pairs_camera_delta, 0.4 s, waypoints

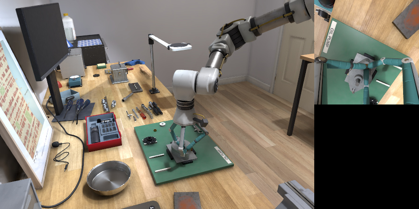R 107 190 905, 5 90 43, -98 14 -17, 7, tips 0 -8 166, 9 6 167, -9 4 167. Base. Camera 605, -5 -90 -43

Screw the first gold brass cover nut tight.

position x=+0 y=+1 z=+0 rotation rx=-2.7 ry=-45.6 rz=-21.3 grip=+8 thumb thumb_x=+0 thumb_y=-5 thumb_z=+0 index index_x=+4 index_y=+2 index_z=+0 middle middle_x=-2 middle_y=+2 middle_z=+0 | base forward=+0 left=+0 turn_left=+0.0
